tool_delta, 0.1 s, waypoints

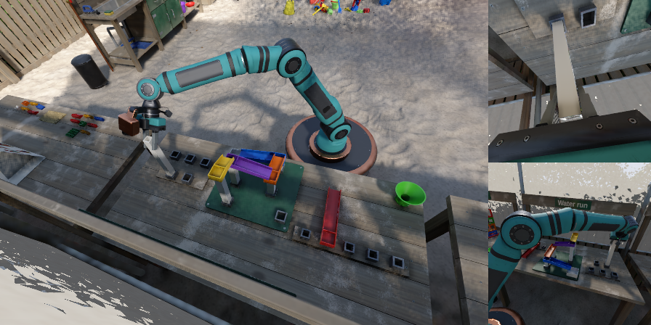R -456 650 587, -22 78 -59, 94 0 -35, 30. Camera 893, -9 81 59, 99 11 0

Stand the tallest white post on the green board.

R500499500500502500488
